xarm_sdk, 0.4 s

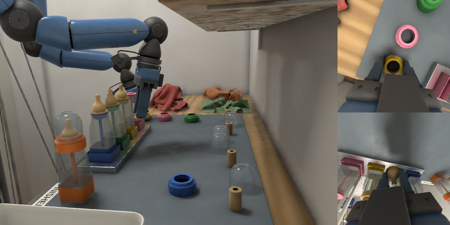R 477 -11 121, -21 -11 -97, 45 -89 1, 31. L 407 293 29, 33 8 -94, 22 -98 0, 55. Base. Camera 700 -765 306, -18 95 -24, 98 17 -5
right.set_servo_cartesian([476.7, -11.3, 120.9, 179.7, 14.0, 26.7])
right.set_gripper_position(284)
left.set_servo_cartesian([406.9, 292.9, 29.1, -179.9, -19.9, 12.7])
left.set_gripper_position(496)
base.move(0.0, 0.0, 0.0)

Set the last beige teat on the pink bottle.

right.set_servo_cartesian([449.1, 67.0, 169.3, 180.1, 13.7, 37.2])
right.set_gripper_position(258)
left.set_servo_cartesian([406.8, 293.0, 29.0, -179.9, -19.9, 12.6])
left.set_gripper_position(470)
base.move(0.1, -0.1, 0.0)
